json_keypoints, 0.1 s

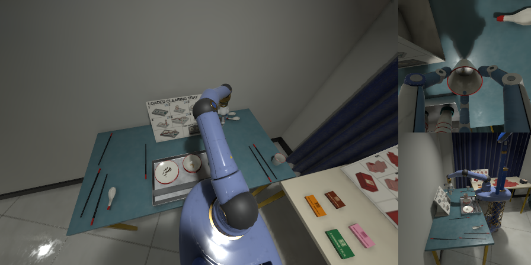R 625 -167 909, 0 -2 -100, -63 -78 1, 57, tips 0 -36 146, 32 18 146, -32 18 146. Base. Camera 14 134 1601, 61 -14 -78, -23 -97 0
{"arm": {"points": [625.0, -165.0, 1028.9, 649.4, -137.5, 908.4, 601.1, -197.3, 909.5], "thumb": [0.0, -35.7, 146.0], "index": [31.9, 17.7, 145.8], "middle": [-32.2, 18.5, 145.9]}, "base": [0.0, 0.0, 0.000]}

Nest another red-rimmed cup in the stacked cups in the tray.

{"arm": {"points": [584.1, -145.2, 1064.6, 598.5, -120.1, 944.1, 569.1, -174.6, 945.2], "thumb": [0.0, -24.0, 142.6], "index": [17.0, 9.9, 140.9], "middle": [-16.6, 9.6, 141.2]}, "base": [0.0, -0.2, 0.000]}
